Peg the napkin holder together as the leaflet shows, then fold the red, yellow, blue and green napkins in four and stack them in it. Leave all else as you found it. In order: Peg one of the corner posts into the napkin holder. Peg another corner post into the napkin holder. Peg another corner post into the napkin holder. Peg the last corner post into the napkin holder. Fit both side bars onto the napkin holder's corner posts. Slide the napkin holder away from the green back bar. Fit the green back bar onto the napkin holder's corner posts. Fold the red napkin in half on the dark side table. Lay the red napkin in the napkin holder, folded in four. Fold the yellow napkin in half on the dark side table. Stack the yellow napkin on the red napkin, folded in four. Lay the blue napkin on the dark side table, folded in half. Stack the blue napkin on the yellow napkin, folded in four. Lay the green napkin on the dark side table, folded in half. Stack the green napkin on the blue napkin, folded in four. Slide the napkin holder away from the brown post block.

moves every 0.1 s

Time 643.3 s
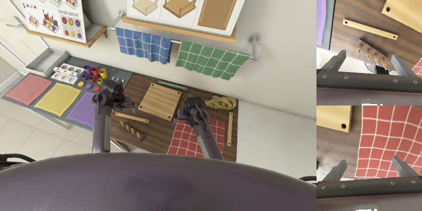C561 R540681320500600500600500494110e557626230 L451671333500600500600500494110e452625246 E504560

R500499499 L500499499
E496490
E486465
E473434
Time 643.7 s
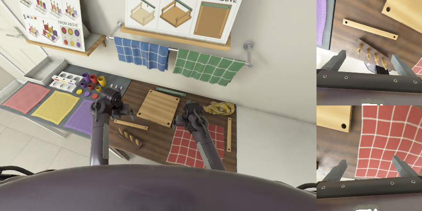C557 R537683320500600500600500497110e557627231 L448673330500600500600500497110e452626244 E502556

E463411
E461406
E469424
hold
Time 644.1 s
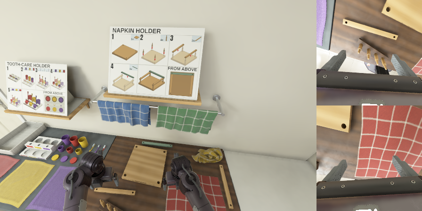C535 R523691321500600500599500512110e556636236 L433681318500600500599500512110e450635233 E493534

hold
hold
hold
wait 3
E500505
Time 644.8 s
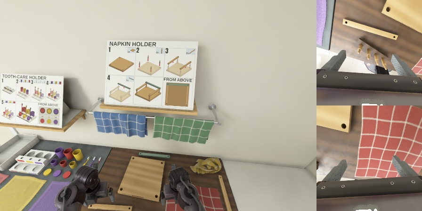C533 R522692321500600500599500513110e556637237 L432682317500600500599500513110e450636232 E492532

E500526
E500557
E500583
E500594
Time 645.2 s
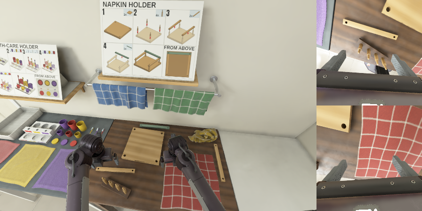C544 R522688322500600500599500513110e556632238 L431678318500600500599500514110e450631233 E492543

E500582
E500554
hold
hold
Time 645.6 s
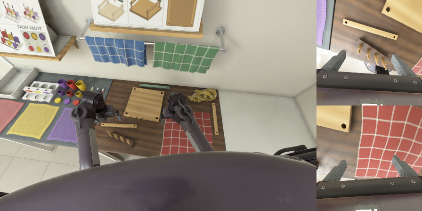C561 R521681326500600500599500514110e556626242 L431671321500600500599500514110e450625236 E492559

hold
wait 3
L500499498
L497499495500499500500 B502499497
L494500492 B504498493
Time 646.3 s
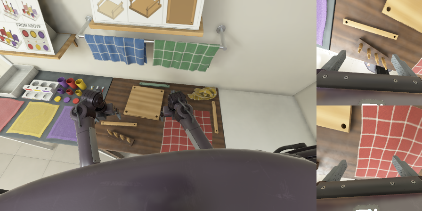C561 R521681326500600500599500514110e556626242 L431671321500600500599500514110e450625236 E492560

L494500491500499500500 B504498491
L496500494 B503498493
L498499496500499500500
hold
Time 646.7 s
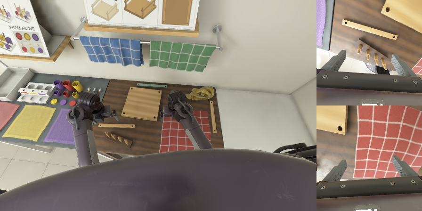C561 R521681326500600500599500514110e555626241 L428671318500600500599500516110e451625234 E492560

hold
hold
hold
hold
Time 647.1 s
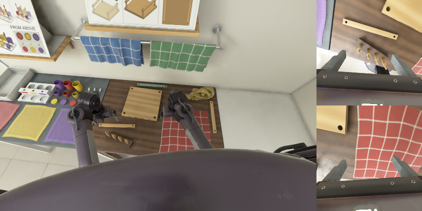C561 R521681326500600500599500514110e556626242 L428671318500600500599500516110e451625234 E492560

hold
hold
R500500498
hold
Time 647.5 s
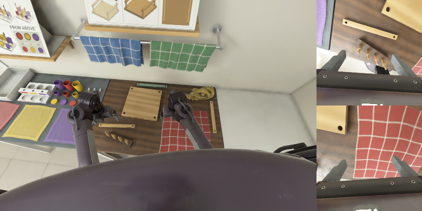C561 R521681326500600500599500514110e556626242 L428671318500600500599500516110e451625234 E492560

hold
hold
B501499498
B507496486
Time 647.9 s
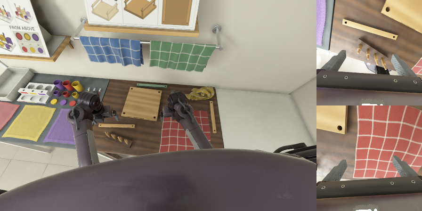C561 R521681326500600500599500514110e556626242 L429671318500600500599500516110e451625234 E492560

B516491469
B523487453
B527484445
R503501502 B527484446
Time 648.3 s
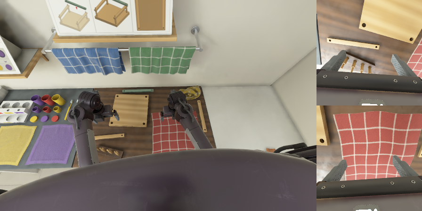C561 R522682326500600500599500514110e555626241 L429671318500600500599500516110e450625232 E492560

B522487455
B514492471
B505497489
hold
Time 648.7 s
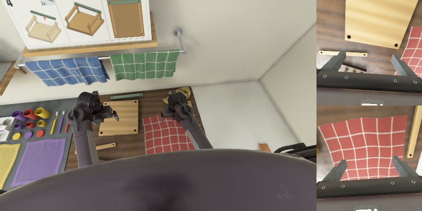C561 R521682324500600500599501514110e555625239 L428671316500600499599500516110e450625231 E492560

hold
hold
hold
hold
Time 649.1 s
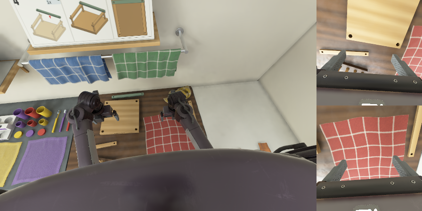C561 R521681326500600500599500514110e556626242 L429671318500600500599500516110e451625234 E492560

hold
hold
hold
hold
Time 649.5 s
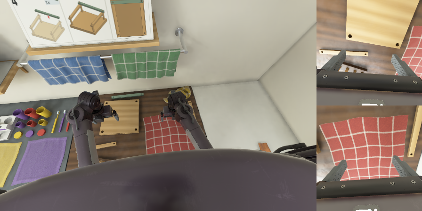C561 R521681326500600500599500514110e556626242 L428671318500600500599500516110e451625234 E492560

R500500500 L500500500
R500505500e499505502 L500505500e499505502
R500513500e499513502 L501512500e499513502
R501520499e499519501 L501520499e498519501
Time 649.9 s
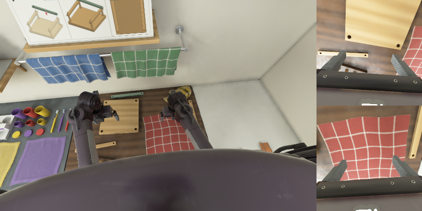C561 R521682326500600500599500514110e556624242 L429672318500600500599500516110e451624234 E492560

R501524499e499521501 L500524499e496521500
R500524499e499521501 L500523498e497521500
R500521499e499521502 L500521498e498521501
R500520499e499520502 L500520499e499520502
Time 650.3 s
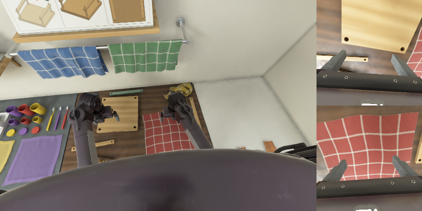C561 R521683326500600500599500514110e556626242 L428673318500600500599500516110e450625234 E492560

R501518499e499520501 L500519499e499520502
R501518499e499520501 L500518500e499520502
R500519499e499520502 L501519499e499520502
R500517499e500520502 L501516499e501520502
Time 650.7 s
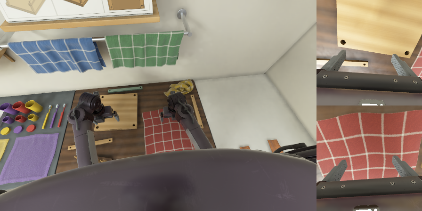C561 R521683326500600500599500514110e556624242 L428673318500600500599500516110e450624234 E492560

R500499499e499502502 L500499499e500502502
Re499491501 Le498491501
hold
hold
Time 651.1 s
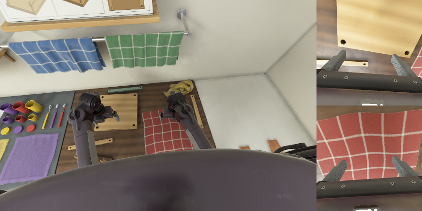C561 R521683326500600500599500514110e556625242 L428673318500600500599500516110e450625234 E492560

hold
hold
L500500499
L495503495501499501500
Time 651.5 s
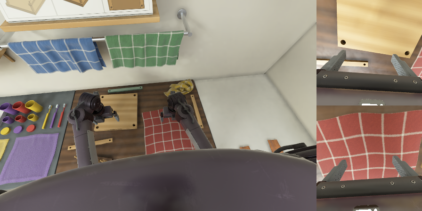C561 R521683326500600500599500514110e556626242 L428673318500600500599500516110e450625234 E492560

L487507490502498502500
L479510485504496502500
L471513479506495503500
L464514473507495505500
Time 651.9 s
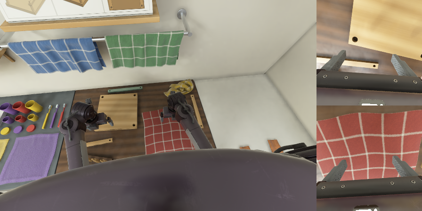C561 R521683326500600500599500514110e556626241 L419677312497600505598502521110e446626225 E492560

L459511469508496506500e477497462
L457507466509497506500e475493458
L458501465510499506500e474488454
L462495466510502506500e472483452
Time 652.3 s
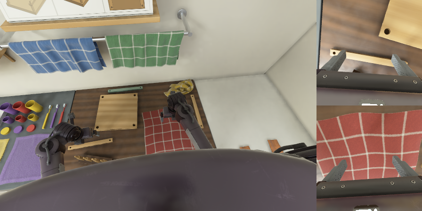C561 R521683326500600500599500514110e556626242 L399681296486597520596509526110e436622207 E492560

L468490468510505505500e471477453
L476485471510507503500e471473456
L485481474509509502500e472469460
L494480478507511500500e473467466
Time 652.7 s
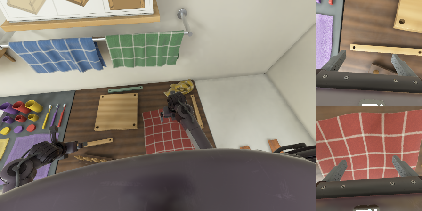C561 R521683326500600500599500514110e556626242 L390674284485593535598510516110e423610187 E492560

L502480482505511498500e475468472
L509482485504511497500e477469478
L513485487503511496500e480472483
L515487488502510495500e483475488
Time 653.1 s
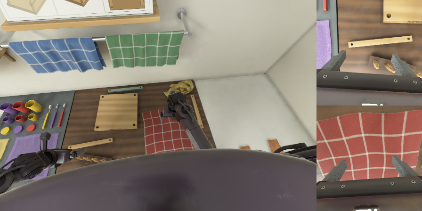C561 R521683326500600500599500514110e556626242 L393667278497591542600504499110e413597176 E492560

L513490491501508496500e487481492
L510493493500505497500e491488496
L506496496500503498500e495494498
Le498498500
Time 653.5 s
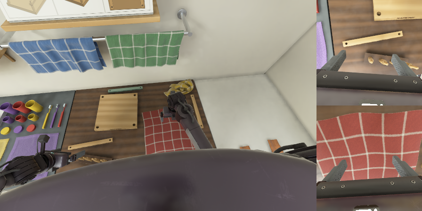C561 R521683326500600500599500514110e556626242 L397664276503591542600500492110e410591174 E492560

hold
hold
L502499499
hold
L501500499500500500488
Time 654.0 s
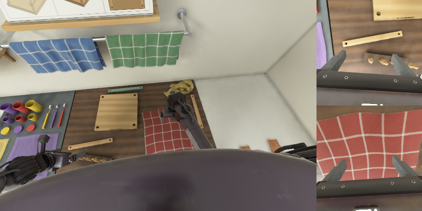C561 R521683326500600500599500514110e556626242 L397664276503591542600500492110e410591174 E492560

L501501498
L502501497500500500463
L504502496e507503498
L504503495500500500460e511506497
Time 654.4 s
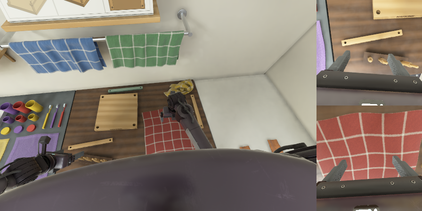C561 R521683326500600500599500514110e556626242 L398666275504591542600500492083e411591173 E492560

L504504495500500500460
L504505496500499501460
L503508496500499501471
L503511496
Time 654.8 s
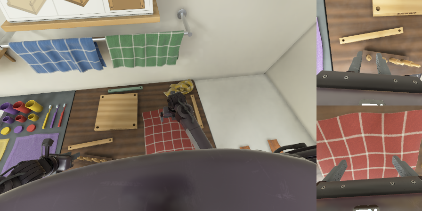C561 R521683326500600500599500514110e556626242 L399669273503591542600500493032e415592172 E492560

L502516497
L501520499
L501521499
L501521499
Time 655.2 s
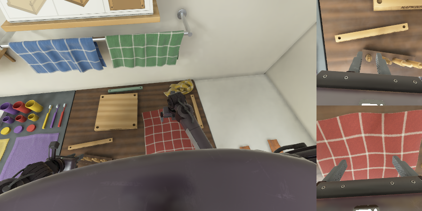C561 R521683326500600500599500514110e556626242 L399678273503591542600500493032e416595173 E492560

L501521499
L501519499
L501514499
L501508499
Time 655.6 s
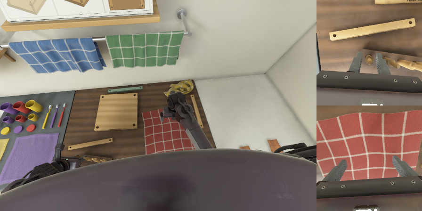C561 R521683326500600500599500514110e556626242 L399686273503591542600500493032e418597174 E492560

L502503499
hold
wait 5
L501498499
hold
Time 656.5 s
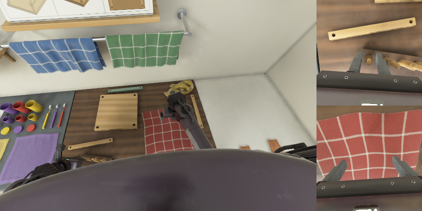C561 R521683326500600500599500514110e556626242 L399686273503591542600500493032e418597174 E492560

hold
L501500499500500500468
hold
hold
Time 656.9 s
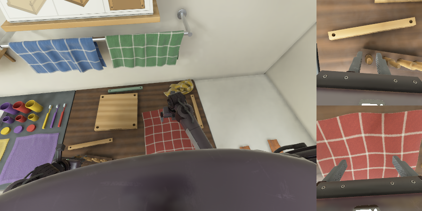C561 R521683326500600500599500514110e556626242 L399686273503591542600500493027e418597175 E492560

hold
hold
hold
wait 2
L501495499
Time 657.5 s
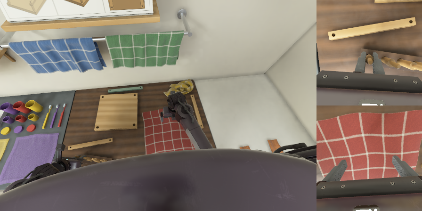C561 R521683326500600500599500514110e556626242 L399686273503591542600500493015e418597175 E492560

L501490499
L501484499
L501481500
L501480501
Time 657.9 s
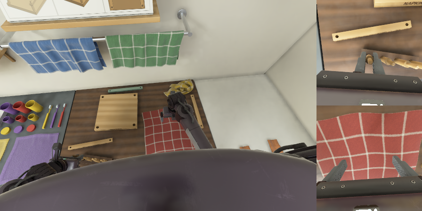C561 R521683326500600500599500514110e556626242 L399681273503591542600500493015e417596173 E492560

L501481505
L502486520
L502492537
R501500500 L502496545
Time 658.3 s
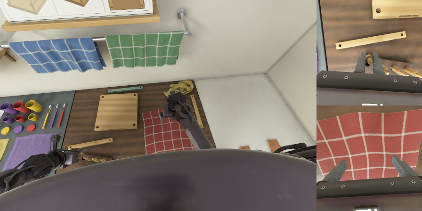C561 R521683326500600500599500514110e556626243 L399674280503591542600500493015e412599179 E492560

L502497546
L503498544
L504498544
L504498545
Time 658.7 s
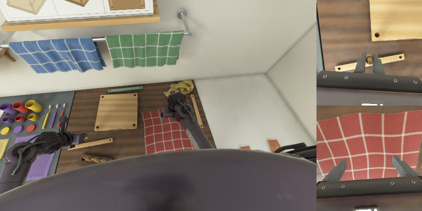C561 R522683326500600500599500514110e556626242 L400674302503591542600500493015e405607197 E492560

L503498546
L503499546
L503499545
L503498545
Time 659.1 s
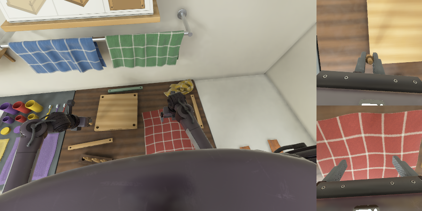C561 R522683326500600500599500514110e556626242 L401674322503591542600500493015e403613217 E492560

L503497545
L503498545501500500500
L503498546
L503498546
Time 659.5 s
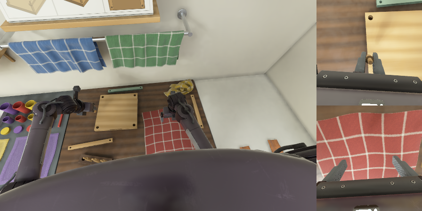C561 R522683326500600500599500514110e556626242 L402674340503591542600500493015e405613236 E492560

L503498545
L503498544
L503498543
L503501540
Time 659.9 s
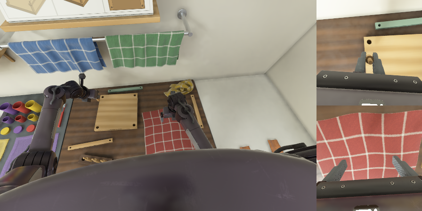C561 R522683325500600500599500514110e556626241 L403674361503591542600500493015e408609256 E492560

L502504534
L502509520
L502512507
L501511499
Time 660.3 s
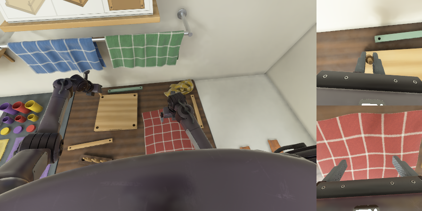C561 R521683325500600500599500514110e556625241 L403677373503591542600500493015e412605266 E492560

L501506498
L501503498
hold
hold
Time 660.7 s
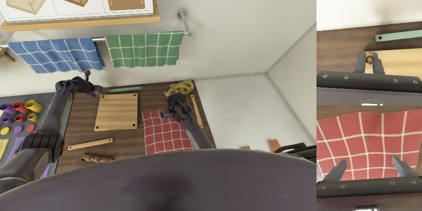C561 R522683325500600500599500514110e556626241 L403680373503591542600500493015e412605267 E492560

hold
hold
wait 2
L502498498
hold
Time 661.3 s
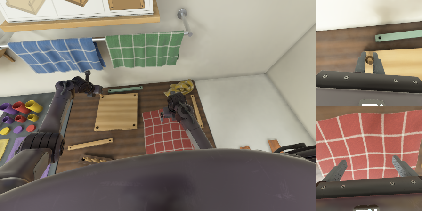C561 R522683325500600500599500514110e556626241 L404680373503591542600500493015e412605266 E492560

hold
hold
L501500499
L500501499
L501502499
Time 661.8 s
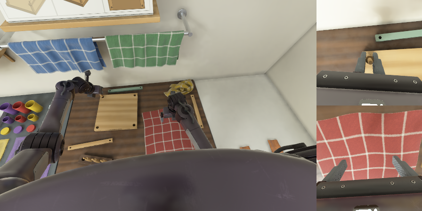C561 R522683325500600500599500514110e556626241 L403680373503591542600500493015e412605266 E492560

L501502499
L501502499
L501503499
L501503499
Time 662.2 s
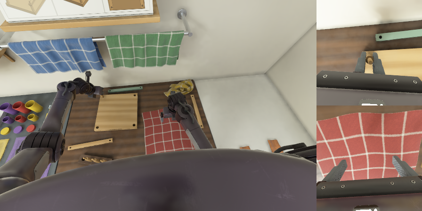C561 R521683325500600500599500514110e556626241 L403682373503591542600500493015e413605267 E492560

L501503499
L501505499
L501506499
L500500500
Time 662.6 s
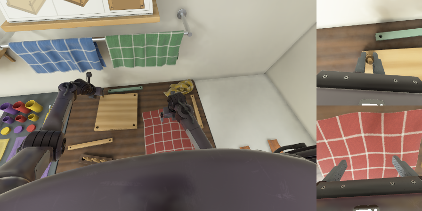C561 R521683326500600500599500514110e556626242 L403684373503591542600500493015e413604268 E492560

L500494500
hold
hold
hold
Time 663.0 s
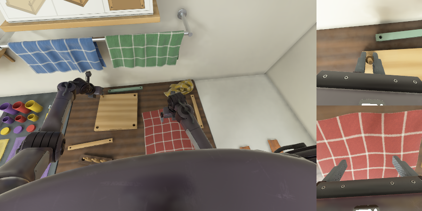C561 R521683325500600500599500514110e556626241 L403682373503591542600500493015e413605267 E492560

hold
hold
L501500499
L501502499
L501502498
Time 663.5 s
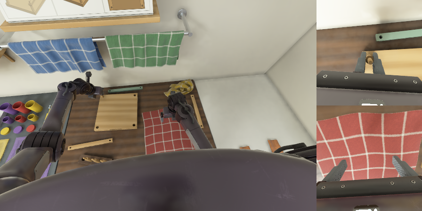C561 R522683325500600500599500514110e556626241 L403683373503591542600500493015e413604268 E492560

L501502498
L501503499
L501503499
L501502499
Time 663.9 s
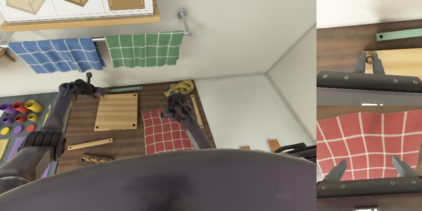C561 R522683325500600500599500514110e556626241 L403685373503591542600500493015e413604268 E492560

L501502498
L501502498
L501503499
L501504499
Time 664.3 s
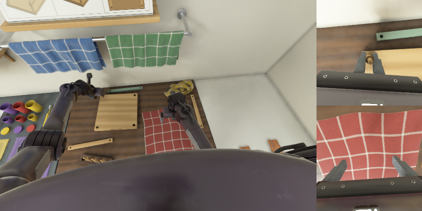C561 R521683326500600500599500514110e556626242 L403686374503590543600500493015e413604269 E492560

hold
hold
L501503499
L501503498
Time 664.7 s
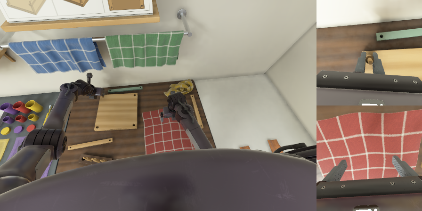C561 R521683326500600500599500514110e556626242 L403686374503591542600500493015e413604270 E492560

hold
hold
L500502498
hold
L500503499
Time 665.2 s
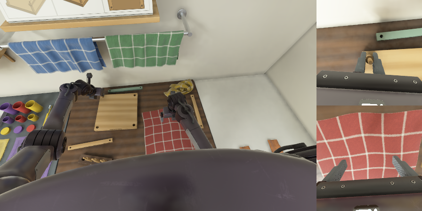C561 R521683326500600500599500514110e556626242 L403686374503590542600500493015e413604269 E492560

hold
L501503500
hold
L502503499
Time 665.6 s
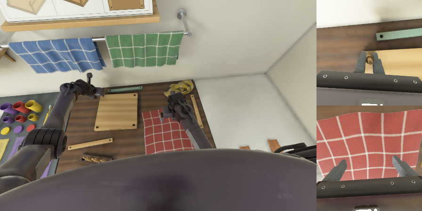C561 R521683326500600500599500514110e556626242 L403686374503591542600500493015e414604270 E492560

hold
L503502499
L503502498
L503502497
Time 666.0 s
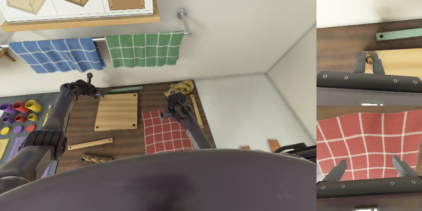C561 R521683326500600500599500514110e556626242 L403686374502591542600501493015e414604269 E492560

L502502496
hold
L502503496
L501503495
